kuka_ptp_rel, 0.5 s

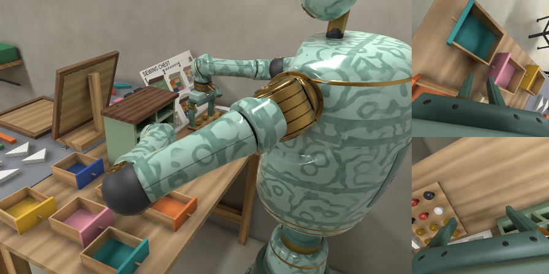R joints 66 27 -68 84 104 -117 90, 510 -157 138, 0 0 -100, 0 100 0, 110. L joints 56 59 -80 120 82 -119 42, 388 337 99, 19 39 -90, 84 41 35, 30. Torso joints 416. Base. Camera -166 798 716, 49 -72 -49, -81 -59 5

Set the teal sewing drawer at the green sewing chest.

R: PTP_REL {A1 0.00, A2 -0.02, A3 0.01, A4 -0.06, A5 -0.01, A6 0.01, A7 -0.05}
L: PTP_REL {A1 -3.29, A2 6.33, A3 -2.89, A4 5.25, A5 -14.97, A6 5.85, A7 -19.72}
